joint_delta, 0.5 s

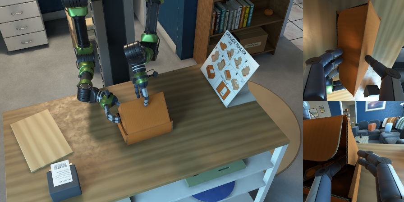R joints 11 1 104 77 -71 23, 648 -166 105, 95 28 -16, 29 -96 1, 19, tips 0 -18 146, 12 17 146, -12 17 147. L joints -31 34 98 -24 -89 -156, 631 -47 169, 14 1 -99, 99 4 14, 53, tips 0 36 146, 12 -34 146, -12 -34 146. Torso joints 527. Base. Camera 1705 -360 1241, -68 22 -70, 33 94 -2

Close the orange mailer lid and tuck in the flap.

R564493510546345475513t500493500i500507500m500507500 L493483515486519505497t500498500i500501501m500501501 B500500500
